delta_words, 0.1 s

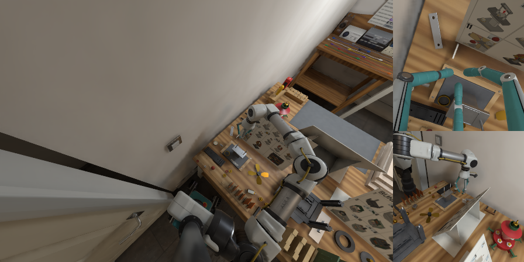R 333 892 436, 0 100 -1, 62 -1 -79, 22, tips 0 -17 200, 15 9 200, -15 9 199. Base. Camera 1023, 0 88 47, 100 0 0

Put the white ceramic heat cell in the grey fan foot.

R right 5 down 43 away 28 ccw 7 open 1t500500499i499499500m500500500 B500500500
